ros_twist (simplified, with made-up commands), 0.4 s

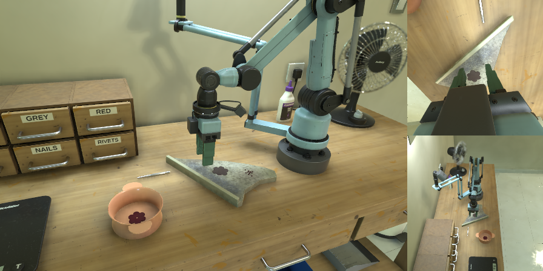R 220 -245 71, 0 0 -100, -75 -66 0, 47. Camera 776 -9 456, -81 -35 -47, -42 91 4

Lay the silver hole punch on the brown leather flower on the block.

twist: {linear: {x: 0.105, y: -0.206, z: -0.010}, angular: {x: -0.01, y: 0.00, z: 0.12}}
gripper: {position: 0.040}
